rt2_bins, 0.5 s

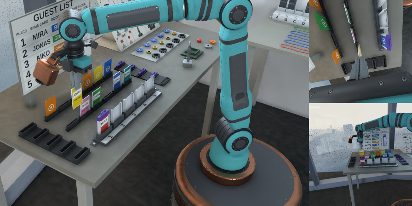R 577 428 965, 0 0 -100, -100 9 0, 1. Camera -102 1331 1666, 32 -76 -57, -91 -42 6

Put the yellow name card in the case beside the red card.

0 66 89 142 128 128 128 254
